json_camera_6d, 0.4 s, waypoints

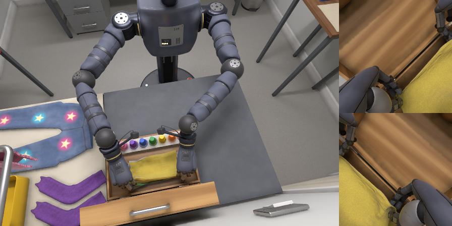R -155 280 767, 12 63 77, 39 68 -62, 8, tips 15 36 124, 24 58 125, 6 60 125, -10 41 62, -21 41 55. L 47 248 780, 0 65 76, 7 -76 65, 6, tips 15 -36 124, 23 -55 126, 6 -59 125, -10 -41 63, -21 -39 56. Base. Camera 863, -1 -42 -91
{"right": {"position": [-0.155, 0.280, 0.767], "rotation": [0.912, -0.376, 0.164, 0.392, 0.680, -0.620], "gripper": 0.008, "thumb": [0.015, 0.036, 0.124], "index": [0.024, 0.058, 0.125], "middle": [0.006, 0.060, 0.125], "ring": [-0.010, 0.041, 0.062], "little": [-0.021, 0.041, 0.055]}, "left": {"position": [0.047, 0.248, 0.780], "rotation": [-0.998, -0.053, 0.040, 0.066, -0.757, 0.650], "gripper": 0.006, "thumb": [0.015, -0.036, 0.124], "index": [0.023, -0.055, 0.126], "middle": [0.006, -0.059, 0.125], "ring": [-0.010, -0.041, 0.063], "little": [-0.021, -0.039, 0.056]}, "base": [0.000, 0.000, 0.000]}

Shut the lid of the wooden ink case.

{"right": {"position": [-0.154, 0.278, 0.770], "rotation": [0.911, -0.377, 0.164, 0.393, 0.680, -0.619], "gripper": 0.023, "thumb": [0.015, 0.028, 0.125], "index": [0.024, 0.066, 0.125], "middle": [0.006, 0.066, 0.126], "ring": [-0.010, 0.041, 0.064], "little": [-0.021, 0.040, 0.058]}, "left": {"position": [0.047, 0.244, 0.782], "rotation": [-0.998, -0.054, 0.039, 0.066, -0.757, 0.649], "gripper": 0.024, "thumb": [0.015, -0.028, 0.124], "index": [0.023, -0.066, 0.125], "middle": [0.006, -0.066, 0.125], "ring": [-0.010, -0.041, 0.065], "little": [-0.021, -0.039, 0.059]}, "base": [0.000, 0.000, 0.000]}
